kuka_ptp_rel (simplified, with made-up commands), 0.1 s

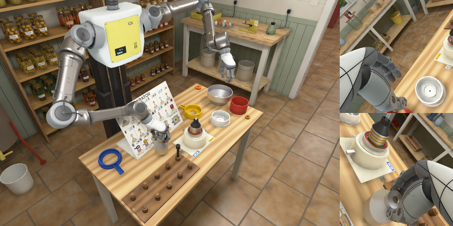R joints 35 50 -81 119 7 -55 67, 493 -113 104, 0 0 -100, 86 50 0, 33, tips 14 25 134, 26 74 135, 6 74 135, -10 44 64. L joints 49 95 -79 125 49 -26 43, 542 407 282, 0 0 -100, -91 41 0, 42, tips 14 -21 134, 26 -80 135, 7 -80 135, -11 -44 71. Torso joints 870. Base. Camera 1123 -688 971, -54 56 -63, 72 69 -1

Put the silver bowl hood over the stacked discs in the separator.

R: PTP_REL {A1 2.02, A2 0.52, A3 0.36, A4 2.56, A5 2.18, A6 -2.31, A7 0.16}
R: GRIP(18.1)
R: SET_thumb({thumb_x -1.0, thumb_y 0.0, thumb_z 0.0})
R: SET_ring({ring_x 0.0, ring_y 0.0, ring_z -1.0})
L: PTP_REL {A1 0.04, A2 0.01, A3 -0.01, A4 0.00, A5 0.08, A6 0.00, A7 -0.05}
L: GRIP(42.7)
